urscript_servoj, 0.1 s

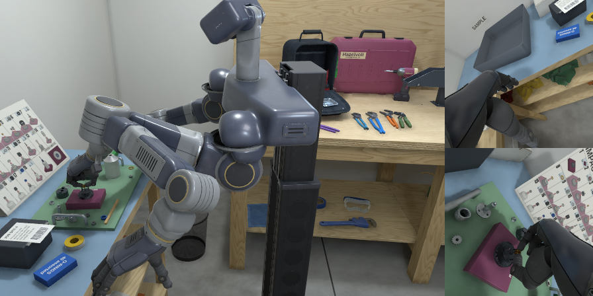R joints 34 68 -83 97 28 -91 51, 549 -160 69, 1 -29 -96, 100 0 1, 0, tips 18 35 106, 19 56 108, 7 44 67, -10 42 60, -22 40 55. L joints -1 110 84 125 -79 -104 -122, 296 407 183, 0 0 -100, -100 0 0, 96, tips 15 12 123, 21 -106 124, 4 -106 125, -13 -107 122, -28 -104 102. Torso joints 560. Base. Camera 180 924 699, -8 -90 -42, -100 9 1
servoj([0.5867, 1.1823, -1.4416, 1.6938, 0.4930, -1.5892, 0.8820]) # right
rq_move(255) # right
set_thumb([0.018, 0.035, 0.106]) # right
set_index([0.019, 0.056, 0.108]) # right
set_middle([0.007, 0.044, 0.067]) # right
set_ring([-0.010, 0.042, 0.060]) # right
set_little([-0.022, 0.040, 0.055]) # right
servoj([-0.0129, 1.9201, 1.4617, 2.1826, -1.3787, -1.8197, -2.1314]) # left
rq_move(0) # left
set_thumb([0.015, 0.012, 0.123]) # left
set_index([0.021, -0.106, 0.124]) # left
set_middle([0.004, -0.106, 0.125]) # left
set_ring([-0.013, -0.107, 0.122]) # left
set_little([-0.028, -0.104, 0.102]) # left
set_torso([0.560])
set_base([0.000, 0.000, 0.0000])

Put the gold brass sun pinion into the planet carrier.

servoj([0.5881, 1.1770, -1.4460, 1.6955, 0.4882, -1.5878, 0.8849]) # right
rq_move(254) # right
set_thumb([0.017, 0.037, 0.105]) # right
set_index([0.018, 0.054, 0.106]) # right
set_middle([0.007, 0.044, 0.068]) # right
set_little([-0.021, 0.040, 0.055]) # right
